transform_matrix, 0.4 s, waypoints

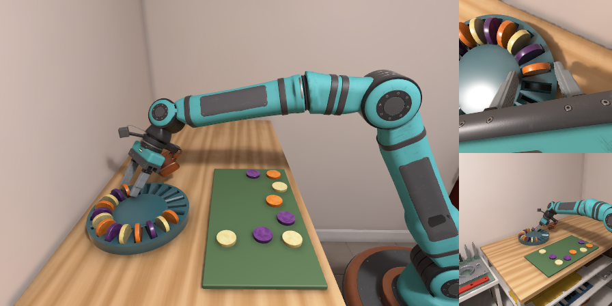R 1000 -99 43, 49 37 -79, 61 -80 0, 58. Base. Camera 757 515 455, -5 -89 -45, -100 5 1
matrix: 0.630 0.605 0.487 1.000 0.477 -0.796 0.372 -0.099 0.613 -0.003 -0.790 0.043; gripper: 0.058
base: 0.000 0.000 0.000

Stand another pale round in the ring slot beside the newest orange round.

matrix: 0.699 0.606 0.380 0.952 0.532 -0.796 0.289 -0.102 0.478 0.000 -0.879 0.080
